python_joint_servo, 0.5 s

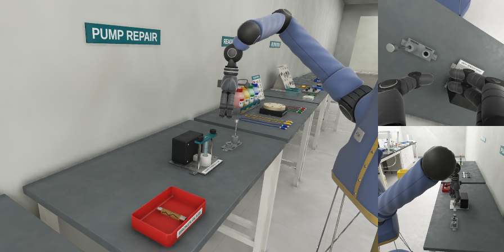R joints 141 39 -122 120 -69 33 83, 640 -187 991, 3 6 -100, 9 99 6, 30, tips 0 -27 158, 15 26 160, -15 26 160. Torso joints 465. Camera 715 891 1289, 7 -95 -31, -99 -9 4
arm.servo_j([2.460, 0.672, -2.128, 2.093, -1.209, 0.578, 1.449])
arm.gripper.move(0.030)
arm.move_thumb(0.000, -0.027, 0.158)
arm.move_index(0.015, 0.026, 0.160)
arm.move_middle(-0.015, 0.026, 0.160)
torso.move(0.465)

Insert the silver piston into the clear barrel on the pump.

arm.servo_j([2.569, 0.872, -2.241, 2.209, -1.220, 0.545, 0.504])
